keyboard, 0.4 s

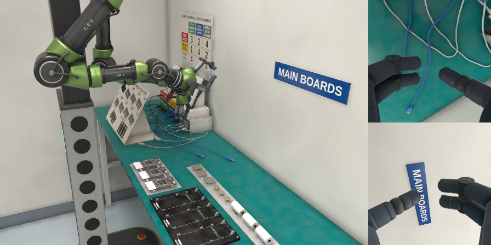R 119 295 1237, 92 -20 34, -18 -98 -7, 21, tips 0 -20 129, 12 18 131, -12 19 131. L -3 619 1565, 1 100 -1, 48 0 88, 21, tips 0 20 129, 12 -18 131, -12 -19 131. Base. Camera 1557, 0 38 93, 100 0 0

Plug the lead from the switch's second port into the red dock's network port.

L> d43 f31 s80 i1 e8 x1
